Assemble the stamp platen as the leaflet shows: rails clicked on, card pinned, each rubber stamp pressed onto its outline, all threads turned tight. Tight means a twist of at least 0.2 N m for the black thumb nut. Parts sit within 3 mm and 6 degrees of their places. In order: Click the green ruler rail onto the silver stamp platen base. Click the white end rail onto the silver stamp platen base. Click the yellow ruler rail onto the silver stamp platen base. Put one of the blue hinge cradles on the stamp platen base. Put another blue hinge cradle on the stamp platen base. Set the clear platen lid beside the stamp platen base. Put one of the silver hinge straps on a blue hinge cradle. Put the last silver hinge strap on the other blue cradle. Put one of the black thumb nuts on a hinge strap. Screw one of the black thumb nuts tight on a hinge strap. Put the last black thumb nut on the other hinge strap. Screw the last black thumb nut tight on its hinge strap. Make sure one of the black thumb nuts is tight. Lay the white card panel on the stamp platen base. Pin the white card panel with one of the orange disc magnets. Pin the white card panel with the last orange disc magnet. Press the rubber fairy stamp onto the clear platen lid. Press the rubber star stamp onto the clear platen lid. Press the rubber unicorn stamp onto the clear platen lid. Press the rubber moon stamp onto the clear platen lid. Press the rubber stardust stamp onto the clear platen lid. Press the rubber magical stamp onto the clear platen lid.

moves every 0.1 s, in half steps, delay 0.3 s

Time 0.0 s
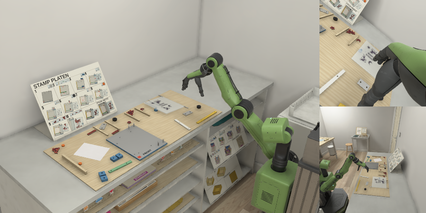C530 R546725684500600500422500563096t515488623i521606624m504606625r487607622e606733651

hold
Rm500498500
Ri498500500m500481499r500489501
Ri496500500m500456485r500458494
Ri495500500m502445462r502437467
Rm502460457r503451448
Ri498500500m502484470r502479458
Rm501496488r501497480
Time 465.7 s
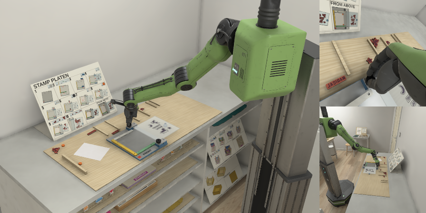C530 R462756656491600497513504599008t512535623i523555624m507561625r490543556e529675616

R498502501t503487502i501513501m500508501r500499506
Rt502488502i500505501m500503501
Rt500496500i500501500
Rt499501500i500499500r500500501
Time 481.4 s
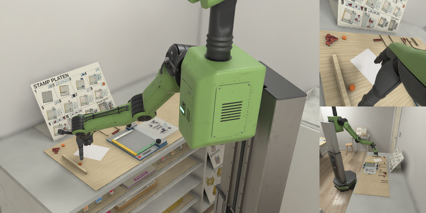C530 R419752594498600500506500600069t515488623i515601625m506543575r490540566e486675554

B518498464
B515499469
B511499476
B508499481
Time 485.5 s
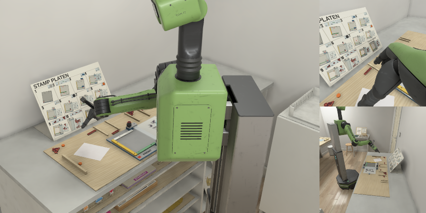C530 R422726609445581522531496595066t515490623i515599626m506543575r490540566e513679579

R499546498e500546500
R500546500e500544500
R500544500e500544500
R499544498e500544500
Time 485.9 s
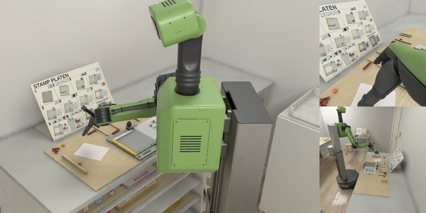C530 R422737609445581522531496595066t515490623i515599626m506543575r490540566e513689579

R499544498e499546498
R499542498e500544500
R499534498e499540502
R500524500e499530502
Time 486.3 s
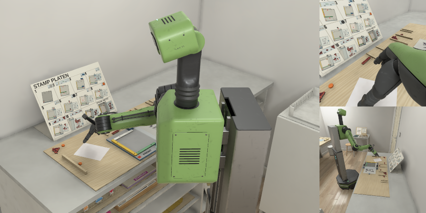C530 R422746609445581522532496595066t515490623i515599626m506543575r490540566e513699579

R500512500
hold
hold
hold
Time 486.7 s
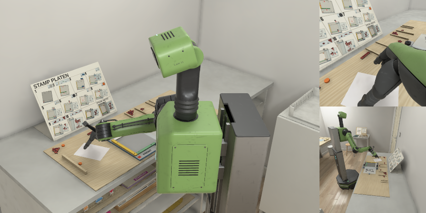C530 R422753609445580523532495595066t515490623i515599626m506543575r490540566e513705580

hold
R520476497506502500500
R540452493513504503500
R546444485516504504500
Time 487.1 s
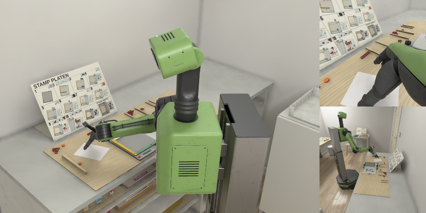C530 R422753609445580522532495595066t515490623i515599626m506543575r490540566e513705579

R540448481513504503500
R523468485509502502500
hold
hold
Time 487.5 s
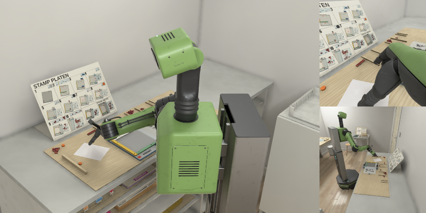C530 R431742607444577532534487593066t515490623i515599626m506543575r490540566e517692587

hold
R484522511494500500500
R466546520489498497500
R457556516486496496500
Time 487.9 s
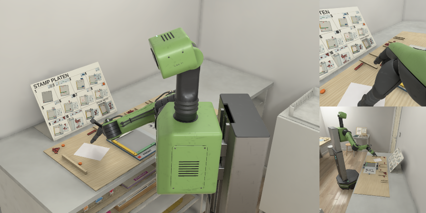C530 R431741606444576533535486593066t515490623i515599626m506543575r490540566e517690588

R457552510487496497500
R474532503492496500500
R491510498498498501500
hold
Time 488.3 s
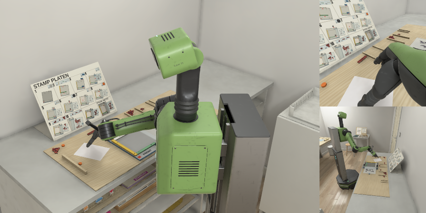C530 R423752609445580524533494594066t515490623i515599626m506543575r490540566e514704580

hold
R500516500498500499500t500499500i500506498
R499534498493500498500t500498500i500507498
R499542498493500498500
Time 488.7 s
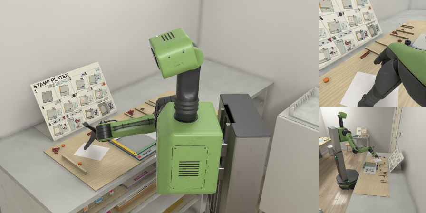C530 R422753609445580522532495595066t515490623i515599626m506543575r490540566e513705580

R499538498493500498500
R499528498495500497500
R499520498497502497500
R498516501497500497500
